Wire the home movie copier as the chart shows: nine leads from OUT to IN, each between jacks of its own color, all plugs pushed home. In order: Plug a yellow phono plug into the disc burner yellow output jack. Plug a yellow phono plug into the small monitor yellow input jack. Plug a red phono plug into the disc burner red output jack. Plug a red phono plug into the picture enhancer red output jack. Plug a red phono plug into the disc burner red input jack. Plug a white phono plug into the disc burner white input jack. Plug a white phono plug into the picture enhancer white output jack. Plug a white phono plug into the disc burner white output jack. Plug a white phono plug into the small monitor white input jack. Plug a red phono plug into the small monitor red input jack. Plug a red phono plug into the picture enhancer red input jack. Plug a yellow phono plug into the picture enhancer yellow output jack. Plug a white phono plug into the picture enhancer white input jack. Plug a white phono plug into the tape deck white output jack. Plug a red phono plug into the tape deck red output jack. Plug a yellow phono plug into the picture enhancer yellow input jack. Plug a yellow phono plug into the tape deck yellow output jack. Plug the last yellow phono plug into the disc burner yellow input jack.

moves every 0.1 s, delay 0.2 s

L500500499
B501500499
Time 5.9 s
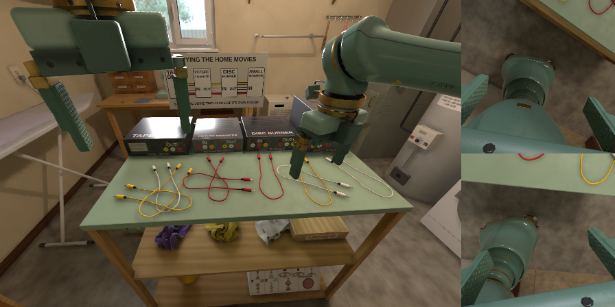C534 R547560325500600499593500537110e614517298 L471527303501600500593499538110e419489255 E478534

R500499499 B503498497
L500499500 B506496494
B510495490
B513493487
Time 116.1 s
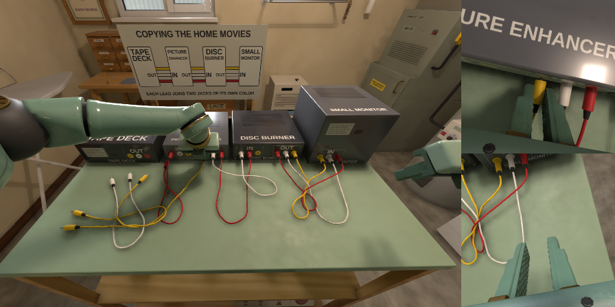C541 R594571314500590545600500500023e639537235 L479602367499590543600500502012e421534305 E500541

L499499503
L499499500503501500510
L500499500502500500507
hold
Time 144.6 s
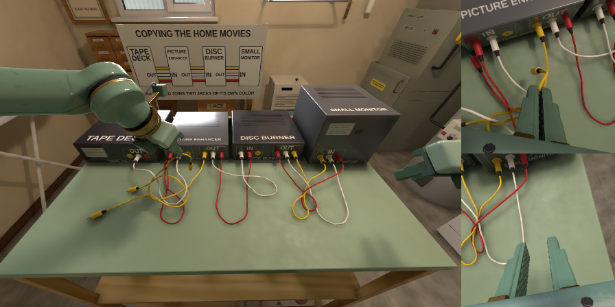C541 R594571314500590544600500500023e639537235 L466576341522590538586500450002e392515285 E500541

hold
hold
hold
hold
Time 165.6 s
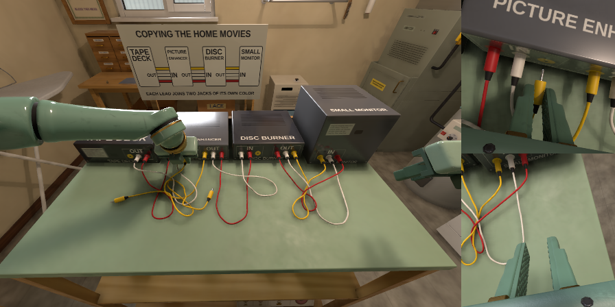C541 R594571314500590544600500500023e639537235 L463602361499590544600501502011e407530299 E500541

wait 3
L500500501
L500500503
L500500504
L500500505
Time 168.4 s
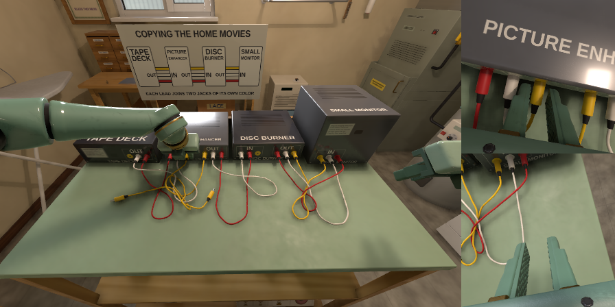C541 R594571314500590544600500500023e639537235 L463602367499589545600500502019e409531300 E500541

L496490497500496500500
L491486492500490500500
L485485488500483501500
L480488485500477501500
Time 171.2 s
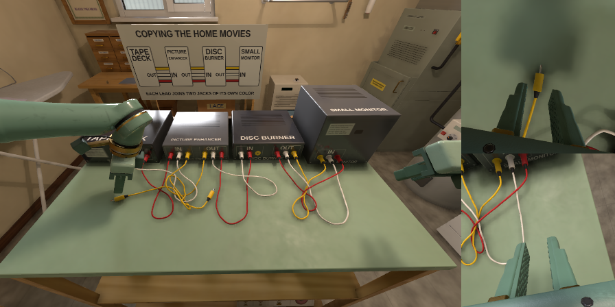C541 R594571314500590544600500500023e639537235 L422598330459590484465500594026e394527291 E500541

L493526498500497500500
L496520498
L499512499
L500505500
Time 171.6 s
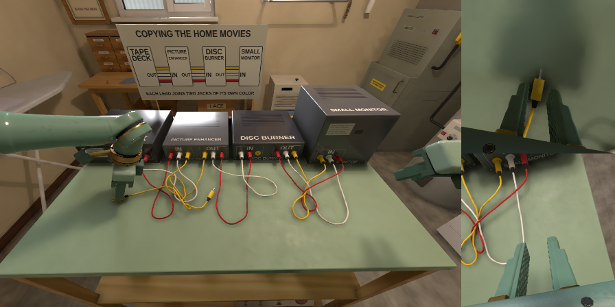C541 R594571314500590544600500500023e639537235 L419608329459590482461501592022e394533291 E500541

L500502500500500500478
hold
hold
hold
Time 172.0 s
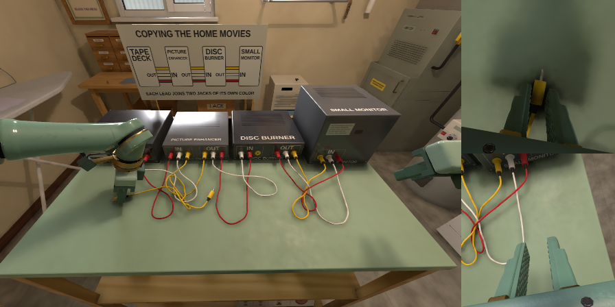C541 R594571314500590544600500500023e639537235 L419610329459590482461501592012e394534291 E500541

L500499499
L500494499
L500488500500501500500
L499478503500503500500
L497471506500507500500
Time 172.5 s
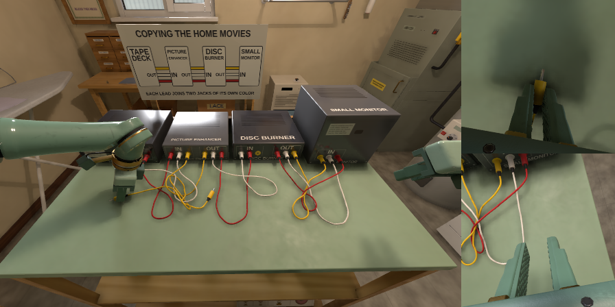C541 R594571314500590544600500500023e639537235 L419607329459590483462500593012e393533291 E500541

L495472511500513500500
L494478514500519500500
L494487514500524500500
L495494513500527500500
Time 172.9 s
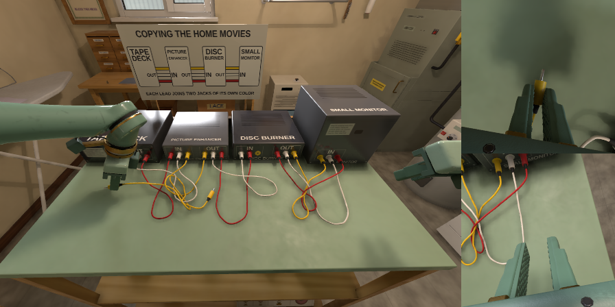C541 R594571314500590544600500500023e639537235 L417597334457590492483500599012e393525289 E500541

L496498513500529500500
L497500513500528500500
L497500512500528500500
L497500512501528500500
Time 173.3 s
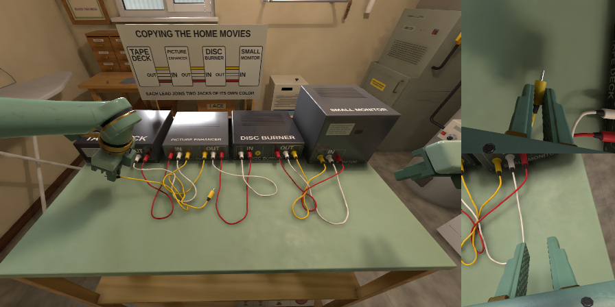C541 R594571314500590544600500500023e639537235 L416596339456590508519501598012e391523287 E500541

L497499512501529499500
L497500512500529499500
L498500511500529500500
L499500511500528500500
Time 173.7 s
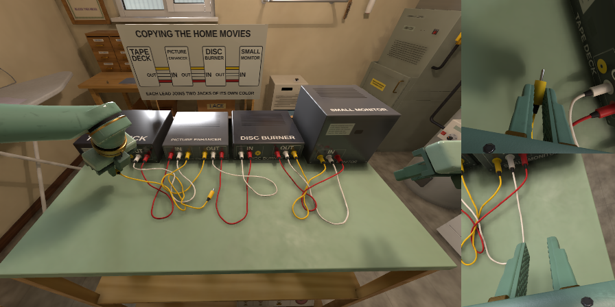C541 R594571314500590544600500500023e639537235 L415596344464590525557500582012e386523282 E500541

L499499511500528499500
L499499512500529499500
L499499511501529499500
L499500510501528500500
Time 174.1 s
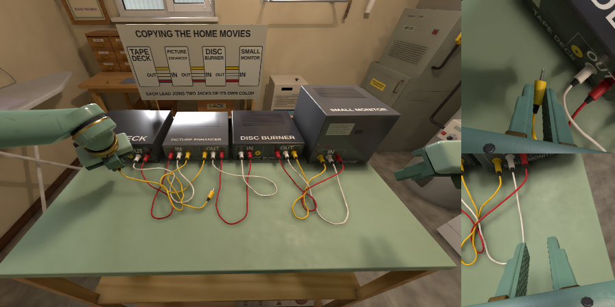C541 R594571314500590544600500500023e639537235 L414596349477590537585500552012e381525277 E500541

L499502510500526500500
L498505511500524500500
L498510511500520499500
L497512510500514499500
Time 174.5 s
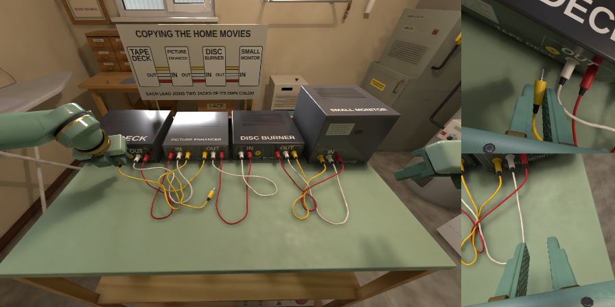C541 R594571314500590544600500500023e639537235 L413598355494590544599501512012e377528273 E500541

L497511507500509500500
L499508505501506500500
L499504502
hold
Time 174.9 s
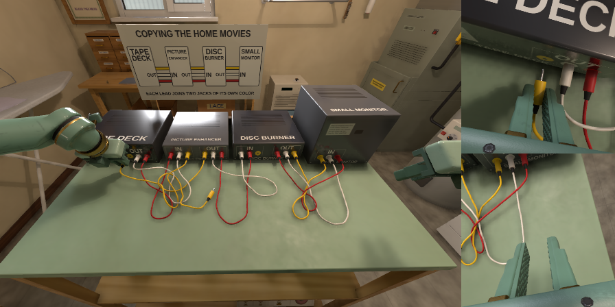C541 R594571314500590544600500500023e639537235 L413602357500590544600500500012e377531274 E500541

hold
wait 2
L500500502
L500500504500501500500
L500500505
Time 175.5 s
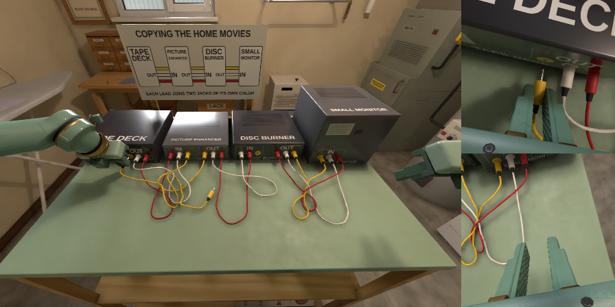C541 R594571314500590544600500500023e639537235 L412602358500589545600500500012e377531274 E500541

L500500505
L500500505
L500500505
L500500505
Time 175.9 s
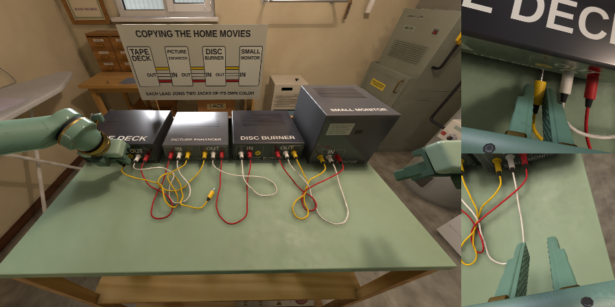C541 R594571314500590544600500500023e639537235 L412602360500590545600500499012e378531276 E500541

L500499505
L500499506501500500500
L500499507
L500499507
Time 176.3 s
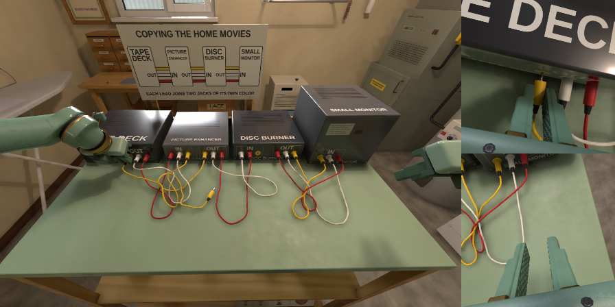C541 R594571314500590545600500500023e639537235 L412602362501590544600500499012e379531277 E500541

L500499507
L500499509502500500500
L500499510
hold
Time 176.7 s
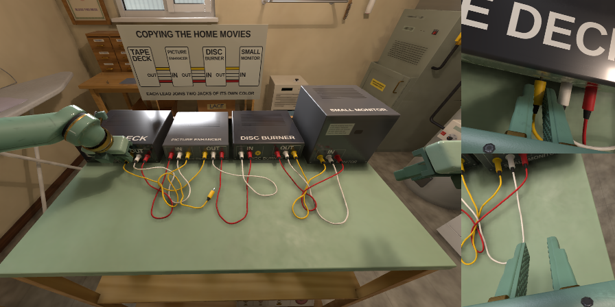C541 R594571314500589545600500500023e639537236 L413603364501590544600500499012e380531279 E500541

L500499506
hold
hold
R492502502500501500504 L500499503
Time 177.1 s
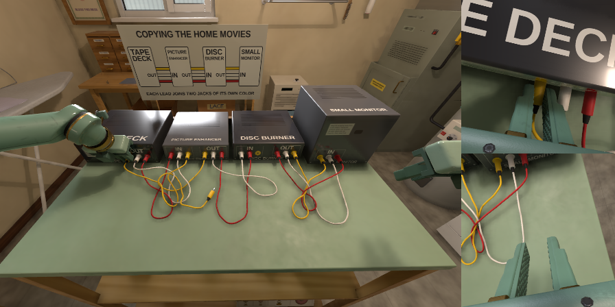C541 R594571314500590545600500500023e639537236 L413603364501590544600500499012e381531279 E500541

R482505504500502500500 L500499500502500500510
R468508505500503500500 L500499500502500500507
R457510506501504500500e490473538 L500499498e498501498
R448512506501504500500 L500495497e498498497
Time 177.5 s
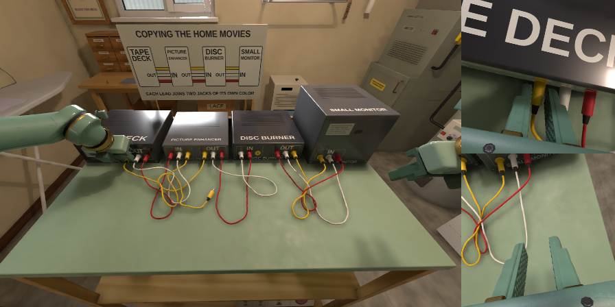C541 R589573315501590544600500498027e638534241 L413602364500589545600500499022e380531278 E500541

R445512507501505501500 L499489494
R444513506500505501500 L499482485
R444513506500504501500 L499475475
R443513506500504501500 L497473464
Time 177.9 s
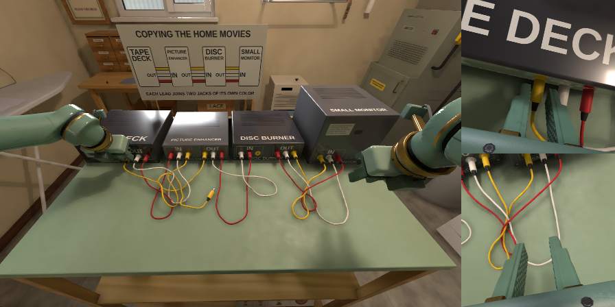C541 R565579318505590544599499490027e628520264 L412598361500589546600500499019e378530275 E500541

R443513506501505501500 L497473457499500500503
R443513506501505501500 L497474453
R444513506500504501500 L497474453
R444513506500504501500 L497474453
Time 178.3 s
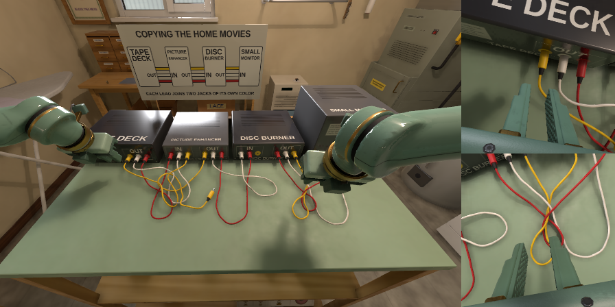C541 R545584320508589544599499483027e606512286 L411588347500589546600500499022e370528261 E500541

R445513506500505501500 L498474454498500500500
R445513506500505501500 L498475455
R444513507501504501500 L498477458
R444513506501504501500 L498482468
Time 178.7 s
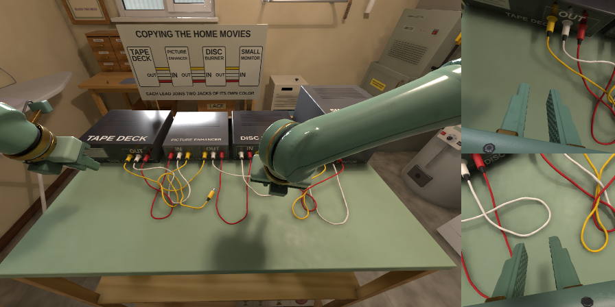C541 R523590323511590543597499476027e580512299 L410578328500589546600500500022e364532245 E500541

R445512506500505501500 L499488479
R448512506500505501500 L500494489
R452511506500504501500
R463509504500503501500
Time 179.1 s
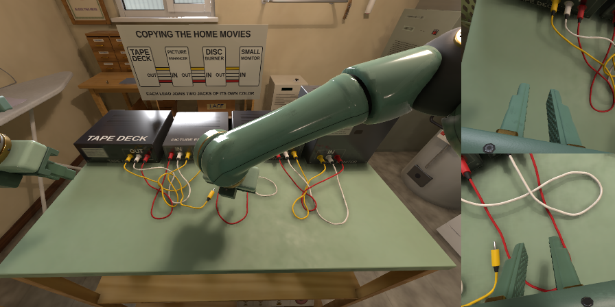C541 R497597326515590542595499469027e555516302 L409571316500589545600500500022e363536238 E500541

R475505503
R488502502
hold
R500499500501500500500
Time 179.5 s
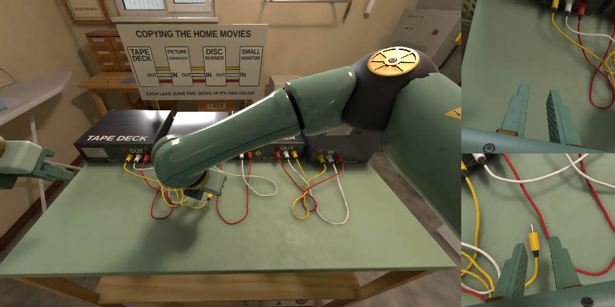C541 R486600327515590541594500466027e543520302 L409571316500589545600500500022e363536238 E500541

hold
hold
R501508502500501500496
R502516504500503500500
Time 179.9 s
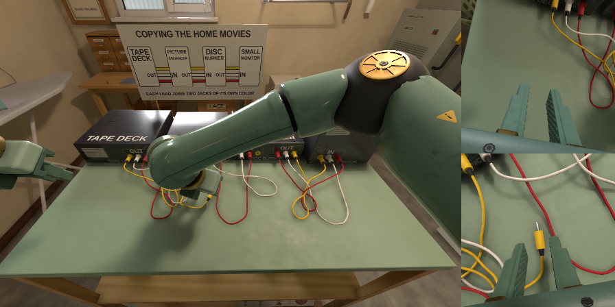C541 R485599328516589542594500466027e543520302 L409571316500589545600500500022e363536238 E500541

R502523504500503500500 L500500500
R501523503500503500500
R501519501
R501512501
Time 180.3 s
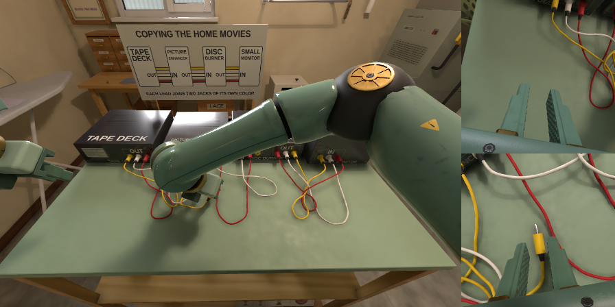C541 R486607329517589541593499463023e541526302 L409571316500589545600500500022e363536238 E500541

R500506500
hold
hold
R500499499500500501478
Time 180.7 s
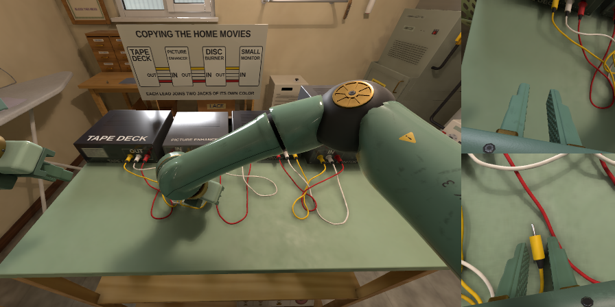C541 R486611329518589541592500462023e540528303 L409571316500589545600500500022e363536238 E500541

hold
hold
hold
hold
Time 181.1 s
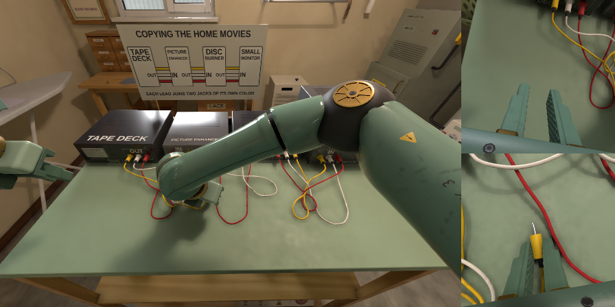C541 R486611329517590541592500462012e541528303 L409571316500589545600500500022e363536238 E500541

R501494500
R501487500
R502476501
R505467503500499499500
R513465509500497499500
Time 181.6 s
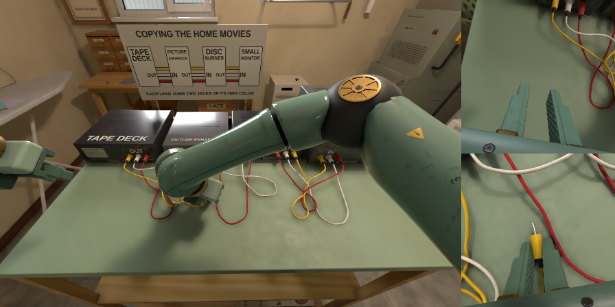C541 R487604330517590541592500462012e542525303 L409571316500589545600500500022e363536238 E500541

R522469516500494500500
R532480524500491500500
R540490530500488500500
R544497533500486499500
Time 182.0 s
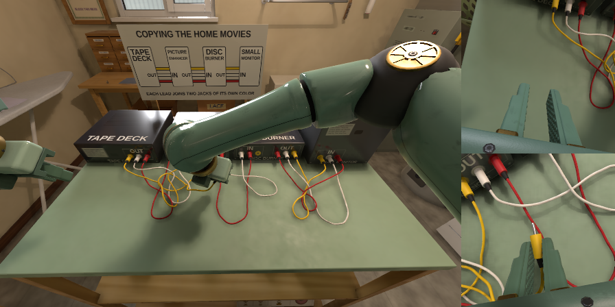C541 R495594336513589543595500470012e554518303 L409571316500589545600500500022e363536238 E500541

R546499534500486499500
R545501533500487499500
R543502531500487500500
R535508525500490500500
